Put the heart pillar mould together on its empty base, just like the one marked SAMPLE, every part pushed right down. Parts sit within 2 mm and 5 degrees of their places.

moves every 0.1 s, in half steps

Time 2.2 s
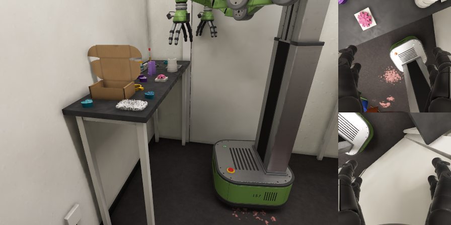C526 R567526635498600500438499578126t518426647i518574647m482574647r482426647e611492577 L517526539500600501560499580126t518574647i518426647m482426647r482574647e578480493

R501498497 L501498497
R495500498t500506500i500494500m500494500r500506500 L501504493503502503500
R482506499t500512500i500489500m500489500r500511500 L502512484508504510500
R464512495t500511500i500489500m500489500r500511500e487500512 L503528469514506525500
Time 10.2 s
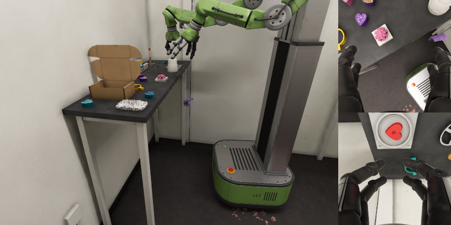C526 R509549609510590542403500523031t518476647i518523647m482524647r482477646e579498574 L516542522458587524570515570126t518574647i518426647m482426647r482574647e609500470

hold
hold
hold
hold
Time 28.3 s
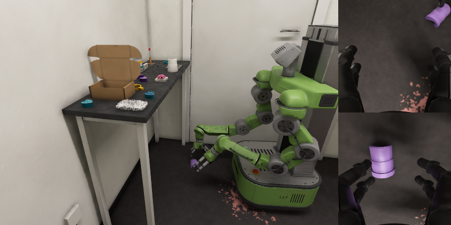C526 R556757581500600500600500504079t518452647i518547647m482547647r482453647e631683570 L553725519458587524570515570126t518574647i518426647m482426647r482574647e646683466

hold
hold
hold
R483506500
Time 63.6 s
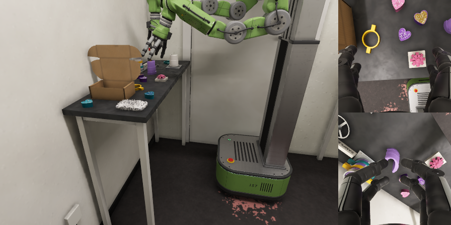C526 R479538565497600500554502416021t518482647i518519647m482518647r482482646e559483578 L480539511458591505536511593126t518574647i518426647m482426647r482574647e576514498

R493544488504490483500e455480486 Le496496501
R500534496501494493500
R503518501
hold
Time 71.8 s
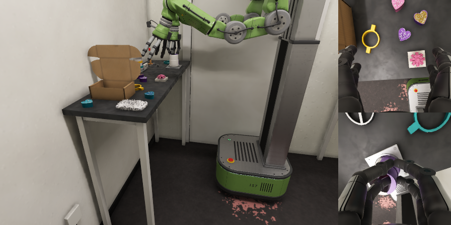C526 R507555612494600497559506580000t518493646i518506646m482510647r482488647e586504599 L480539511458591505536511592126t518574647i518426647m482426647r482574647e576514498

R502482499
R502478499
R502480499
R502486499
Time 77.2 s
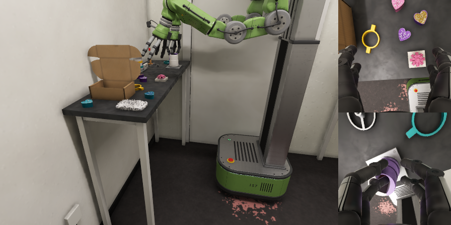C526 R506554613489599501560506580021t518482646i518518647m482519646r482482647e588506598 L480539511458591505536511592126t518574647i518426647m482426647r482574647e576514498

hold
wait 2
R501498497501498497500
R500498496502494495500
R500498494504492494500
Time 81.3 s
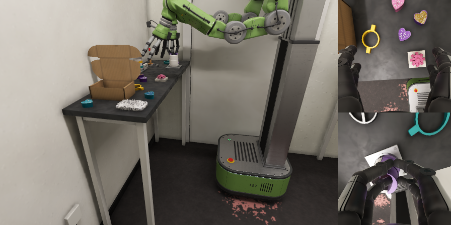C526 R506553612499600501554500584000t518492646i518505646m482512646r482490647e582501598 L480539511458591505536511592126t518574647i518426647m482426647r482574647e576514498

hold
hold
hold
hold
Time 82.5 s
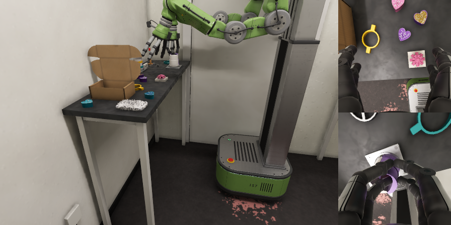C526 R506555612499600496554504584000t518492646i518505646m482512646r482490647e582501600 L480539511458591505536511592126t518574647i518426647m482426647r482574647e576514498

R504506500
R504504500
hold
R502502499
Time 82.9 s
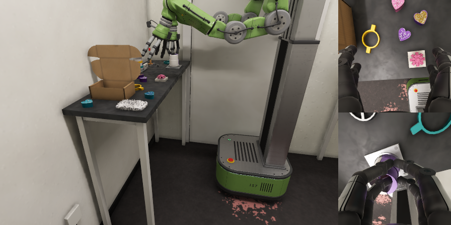C526 R506556612499600496554504584000t518492646i518505646m482512646r482490647e583502600 L480539511458591505536511592126t518574647i518426647m482426647r482574647e576514498

hold
hold
R503500501m500495499
R503498501t500499499i500501499m500498499r500503498
Rt500493500i500508500m500503500r500497499
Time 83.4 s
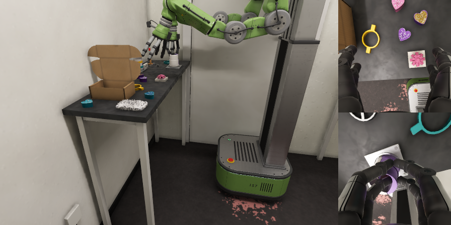C526 R506555612499600496554504584000t518491646i518506645m482512646r482489647e582502600 L480539511458591505536511592126t518574647i518426647m482426647r482574647e576514498

Rt500490501i500512501m500506501r500493500
Rt500491501i500511501m500507501r500492500
hold
Rm500502500r500498500
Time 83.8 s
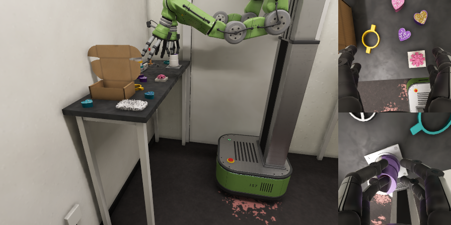C526 R506556612499600496554504584021t518481647i518518646m482519647r482481646e582502600 L480539511458591505536511592126t518574647i518426647m482426647r482574647e576514498

hold
hold
R502486499t500495500i500506500m500506500r500495500
R502472499t500489500i500511500m500511500r500489500
R503454501500500504500t500485500i500516500m500516500r500484500
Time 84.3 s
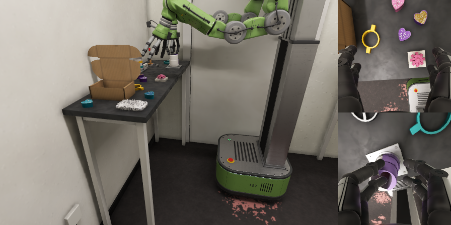C526 R506552612499600496554505584037t518473647i518526647m482526647r482474647e582500600 L480539511458591505536511592126t518574647i518426647m482426647r482574647e576514498

R504442505503500512500t500483500i500517500m500517500r500482500
R501444519510500524500t500483500i500518500m500518500r500482500
R500460537514500535500t500483500i500518500m500518500r500482500
R496488564520498546500t500488500i500513500m500513500r500487500
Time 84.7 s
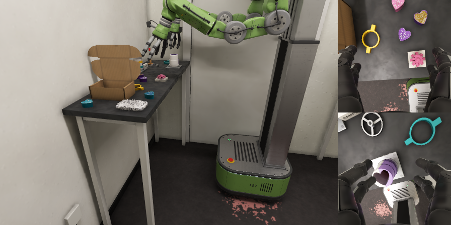C526 R505542618478598503552509585080t518451647i518547647m482548647r482452647e589502599 L480539511458591506536511592126t518574647i518426647m482426647r482574647e576514498

R489514586526498548500
R485530597527498535500
R481536594525500520500
R481548572523500514500i500501500
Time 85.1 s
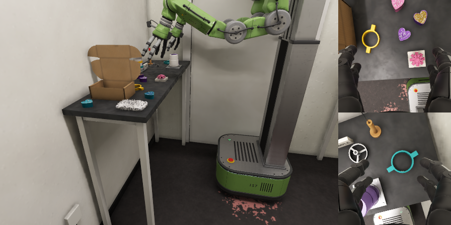C526 R501548637458589519549505587088t518448647i518552647m482552647r482448647e598513601 L480539511458591505536511592126t518574647i518426647m482426647r482574647e576514498

R484558547520500513500
R490550523515500511500
R495534509510500509500
R498518501
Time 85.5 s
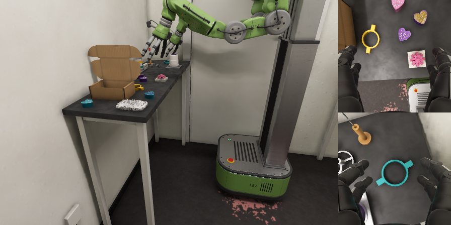C526 R498557642452584526549500587089t518448647i518552647m482552647r482448647e600519601 L480539511458591505536511592126t518574647i518426647m482426647r482574647e576514498

hold
hold
R502500499
hold
hold
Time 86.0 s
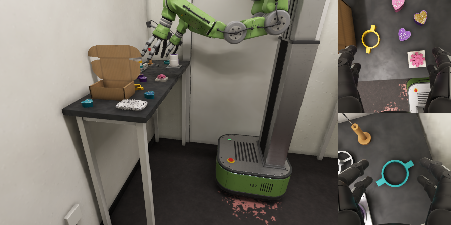C526 R498558642452583527549500587089t518448647i518552647m482552647r482448647e601520601 L480539511458591505536511592126t518574647i518426647m482426647r482574647e576514498

R496512501
R491526504
R491538506
R493542505
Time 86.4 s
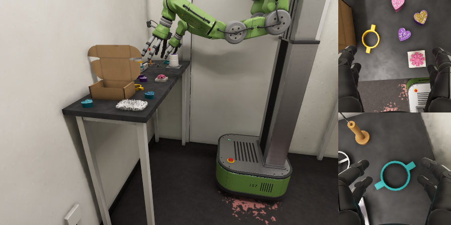C526 R497563643452583527549500587089t518448647i518552647m482552647r482448647e599521601 L480539511458591505536511592126t518574647i518426647m482426647r482574647e576514498

R495540504
R496532501
R498522501
R500514500
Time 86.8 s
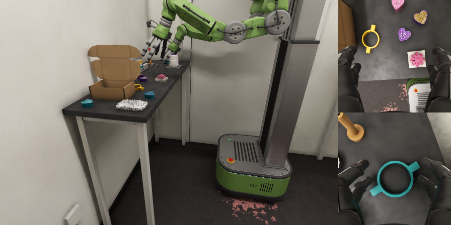C526 R495570644452583527549500587089t518448647i518552647m482552647r482448647e599523602 L480539511458591505536511592126t518574647i518426647m482426647r482574647e576514498

hold
hold
hold
R500500500t500503500i500498500m500498500r500502500
Rt500509500i500492500m500493500r500508500
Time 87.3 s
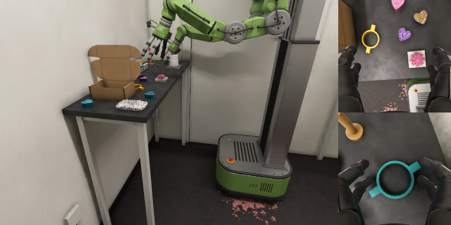C526 R495571644451583527549500587088t518448647i518552647m482552647r482448647e598523602 L480539511458591505536511592126t518574647i518426647m482426647r482574647e576514498

Rt500501500i500499500m500499500r500501500
Rt500505500i500491500m500491500r500509500
Rt500512499i500481499m500480499r500519499
Rt500522497i500469495m500468495r500531495
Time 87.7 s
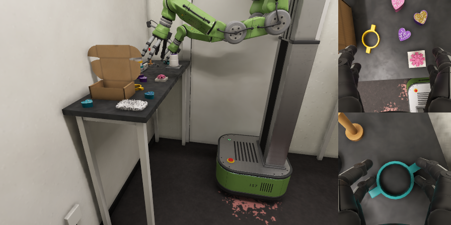C526 R495571644452583527549500587067t518457647i518541647m482544647r482457647e598523602 L480539511458591505536511592126t518574647i518426647m482426647r482574647e576514498

Rt500519496i500473494m500470494r500529494
R502498499t500493501i500511501m500498500r500501500
R502488499
R502472499
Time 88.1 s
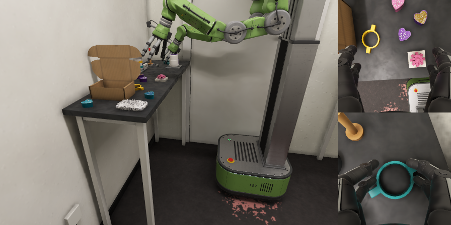C526 R495570644452583527549500587055t518462647i518534646m482544647r482456647e598523602 L480539511458591505536511592126t518574647i518426647m482426647r482574647e576514498

R502448499501502502500m500497500
R504428499501504502500i500503500m500496500
R503410497500506500500r500504500
R503400492500508500500m500495499
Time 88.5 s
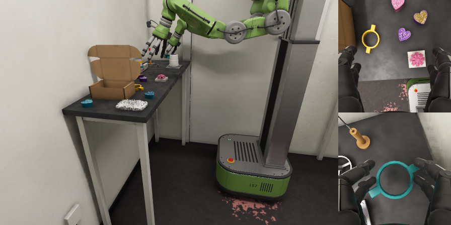C526 R495557644452583528551500586066t518459647i518541647m482544647r482456647e598519602 L480539511458591505536511592126t518574647i518426647m482426647r482574647e576514498

R506392483500512500500
R510394470499514498500m500494499r500505499
R515418447499512498500
R521452425499512498500m500494500r500506499
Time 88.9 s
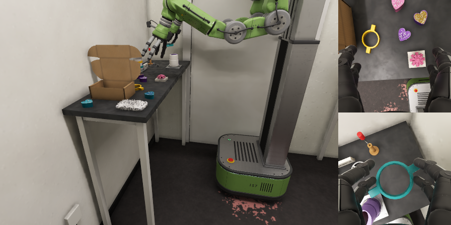C526 R497536637454583532558501581067t518459647i518541646m482543646r482456646e596512599 L480539511458591505536511592126t518574647i518426647m482426647r482574647e576514498

R528480403500512500500
R530494393500514500500r500507500
R531506390499514498500m500493500r500507500
R528516398499512498500
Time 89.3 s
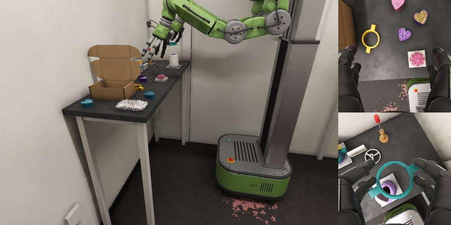C526 R503534616457583536565501576067t518459647i518541646m482543646r482457646e601513591 L480539511458591505536511593126t518574647i518426647m482426647r482574647e576514498

R521538425499508498500r500508500e521508477 Le498502501
R513554456499506498500m500492500
R507552480
R504540494500502500500r500509500
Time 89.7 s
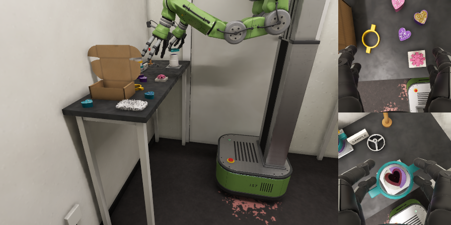C526 R506543605460583538569500572067t518459647i518541646m482543647r482457647e604516588 L480540511458591505536511592126t518574647i518426647m482426647r482574647e576515498

R504520499m500491500
hold
Rr500509499
Rm500490499r500510499
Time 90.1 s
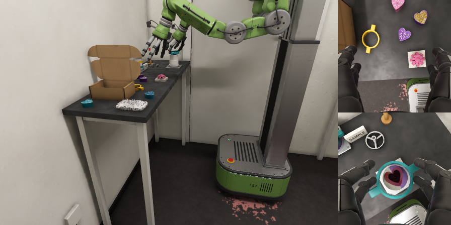C526 R506546605460583539569500572067t518459647i518541646m482543647r482457647e605517587 L480539511458591505536511592126t518574647i518426647m482426647r482574647e576515498

hold
R501500502
R499506503498500501500m500489499r500510499
R500512504r500511499
R501516504
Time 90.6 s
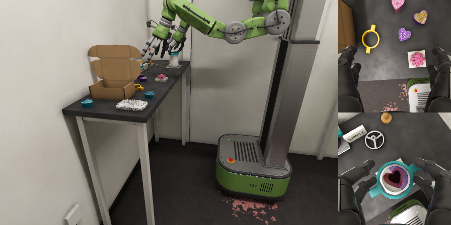C526 R506548606459583538569501572067t518459647i518541646m482543647r482457647e605517588 L480539511458591505536511592126t518574647i518426647m482426647r482574647e576515498

R501520502
R502526499m500488499
R502534499r500512499
R502540499
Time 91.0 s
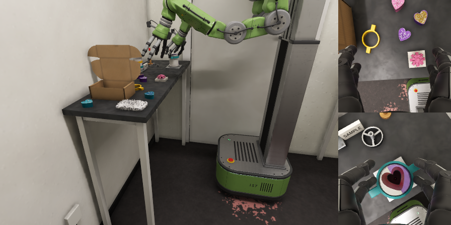C526 R506555606460583538569501572067t518459647i518541646m482543647r482457647e606520588 L480539511458591505536511592126t518574647i518426647m482426647r482574647e576515498

R502542499m500487499
R502540499
R503534501r500513499
R503526501m500487498
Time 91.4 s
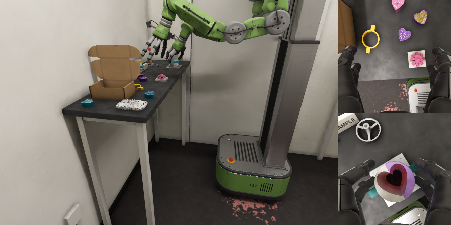C526 R506562606459583538569501572067t518459647i518541646m482543647r482457647e607523588 L480539511458591505536511592126t518574647i518426647m482426647r482574647e576515498

R504520499m500486498
R502514499
R502508499
R503504501r500514498
Rm500486499
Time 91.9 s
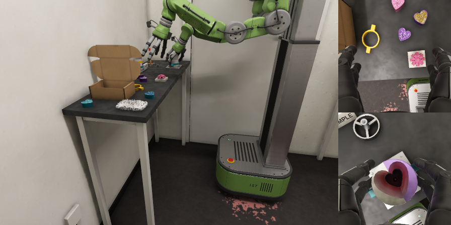C526 R506565605459583538569501572067t518459647i518541646m482542646r482457646e607524588 L480539511458591505536511592126t518574647i518426647m482426647r482574647e576515498

hold
Rm500486499r500515499
hold
R504502499m500485499
R506500498
Rr500516499
Rr500516498
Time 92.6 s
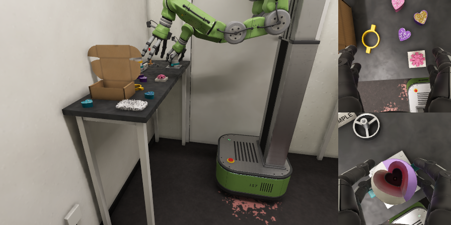C526 R506565605459583538569501572067t518459647i518541646m482543646r482457646e608524588 L480539511458591505536511592126t518574647i518426647m482426647r482574647e576515498

hold
Rm500484499r500517498
Rt500497500i500503500m500487499r500514499
R503498501t500491500i500509500m500494500r500507500
Rt500489500i500511500m500498501r500503501
R503498501m500500501r500501501
Rm500502501r500500501
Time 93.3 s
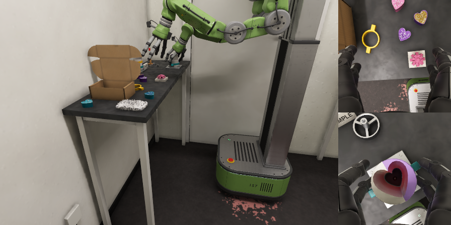C526 R506565605459583538569501572085t518449647i518550647m482544647r482456647e608524588 L480539511458591505536511592126t518574647i518426647m482426647r482574647e576515498

Rm500503501r500498500
Rm500505500r500497500
Rm500506499r500494499
Rm500506499r500493499
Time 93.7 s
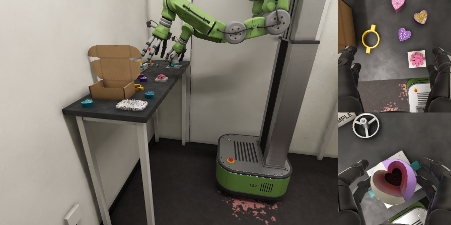C526 R506565605459583538569501572090t518447647i518552647m482549648r482453647e608524588 L480539511458591505536511592126t518574647i518426647m482426647r482574647e576515498

hold
hold
hold
hold
R502486499 L493500494501490497500t500494500i500506500m500506500r500494500
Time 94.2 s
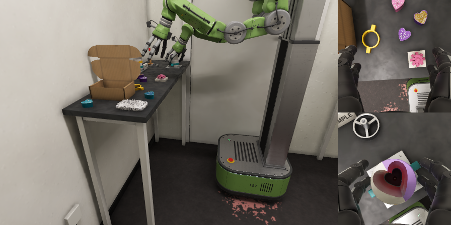C526 R506565605459583538569501572090t518447647i518552647m482552647r482448647e608524588 L480539511458591505536511592126t518574647i518426647m482426647r482574647e576515498

R502470499 L481504486503476497500t500489500i500511500m500511500r500489500
R500450500 L466510475507452497500t500489500i500511500m500511500r500489500
R501434502498504501500 L458514465513432499500t500491500i500511500m500511500r500489500
R503422503487524510500 L455512464521422504500t500494500i500511500m500511500r500489500
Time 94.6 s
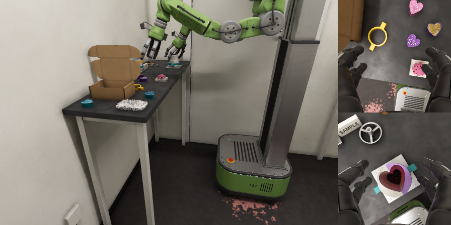C526 R506555605459583538570502571090t518447647i518552647m482552647r482448647e607521588 L474542506460592497506505600106t518561647i518439647m482439647r482561647e569514499

R507418508471546520500 L458512465525422509500t500495500i500511500m500511500r500489500
R510422513462564528500 L461510466525422509500t500495500i500504500m500504500r500496500
R514430520458574530500 L461510468525420507500t500493500i500503500m500503500r500497500
R519440525458576530500 L462512470515418500500t500501500i500506500m500506500r500494500
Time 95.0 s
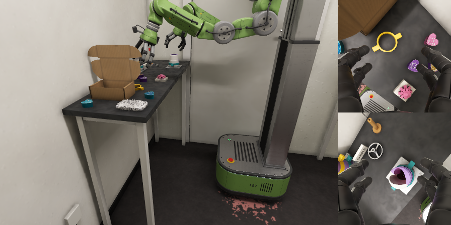C526 R507541607459584534588526541090t518447647i518553647m482552647r482448647e604517589 L466544499459591491457489590091t518555647i518448647m482448647r482552647e562514498

R520448529458576530500 L463514472507418491500t500490501i500523499m500523499r500477499
R522456534458578530500 L464522476496420484500t500498500i500500499m500500499r500500499
R525462535459580527500 L470530480488422481500t500498499i500494500m500494500r500506500
R528468536463580526500 L481538484483428485500i500489500m500489500r500511500
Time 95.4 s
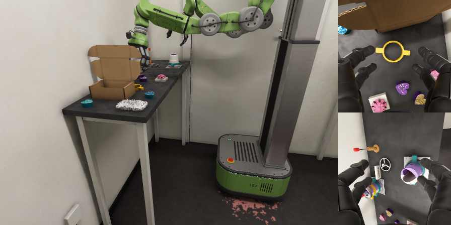C526 R512530614459586531581550470090t518447647i518553647m482552647r482448647e604517591 L457550492480594471410495544079t518550647i518455647m482455647r482545647e545503502

R529472540465582527500 L488540487482436492500
R533482540465582527500 L497536493487454499500
R535490540465582527500 L502524495493472503500
R535498540467582526500 L505514496497488503500
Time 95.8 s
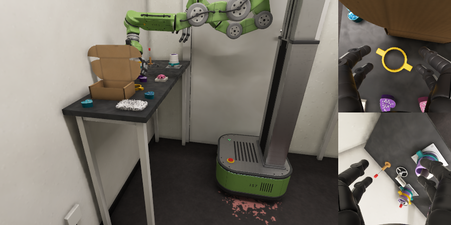C526 R518526623460586533537547420090t518447647i518553647m482552647r482448647e604519594 L456557490497591458400501509084t518550646i518450647m482450647r482550647e535495505

R537504539467582524500
R540508536465582525500
R541512533463582526500
R544516530463580526500
